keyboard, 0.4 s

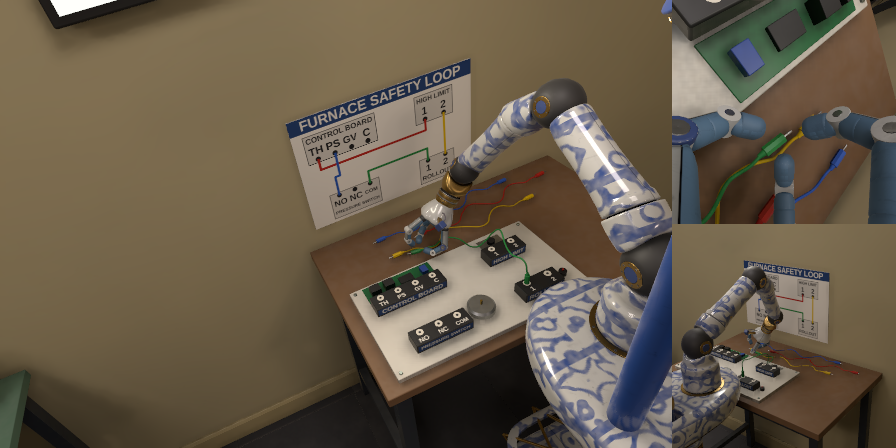R 59 899 935, -57 79 -21, -67 -30 68, 34, tips 0 -25 133, 21 12 133, -22 13 133. Base. Camera 947, -12 63 77, 98 19 0

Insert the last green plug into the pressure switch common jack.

> d1 f10 w12 x5 thumb 0 3 -1 middle 1 -1 0
